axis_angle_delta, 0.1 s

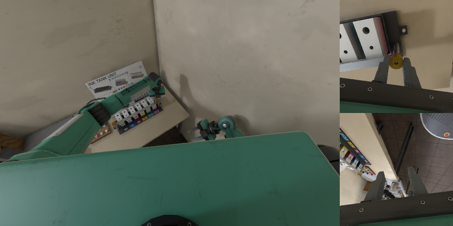R 316 -160 185, 4 67 -74, -82 -40 -41, 44. L 644 30 115, 0 0 -100, 14 -99 0, 25. Base. Head -6 61. Camera 120 -8 827, 49 -5 -87, -11 -99 0

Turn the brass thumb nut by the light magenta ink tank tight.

right position: 0.0 0.0 0.0; rotation: -1.00 -0.02 0.06 0.1
left position: -0.1 0.0 0.0; rotation: 0.00 0.00 -1.00 29.0; gripper: 0.0
base: 0.0 0.0 0.0
head: 0.1 0.0
